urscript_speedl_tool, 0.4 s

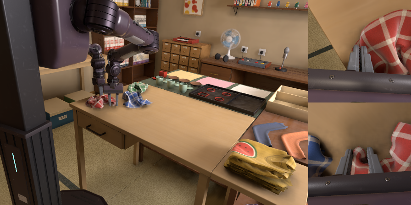R -207 540 1210, 0 100 0, -98 0 -20, 28. L -307 538 1340, 7 100 3, 41 0 -91, 2. Base. Camera 1332, 2 39 92, 100 -6 0

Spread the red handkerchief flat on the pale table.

speedl(in_tool([0.001, 0.000, 0.000, 0.00, 0.00, 0.00]), a=5) # right
rq_move(206) # right
speedl(in_tool([0.000, 0.000, 0.000, 0.00, 0.00, 0.00]), a=5) # left
rq_move(245) # left
set_base([0.000, 0.000, 0.000])
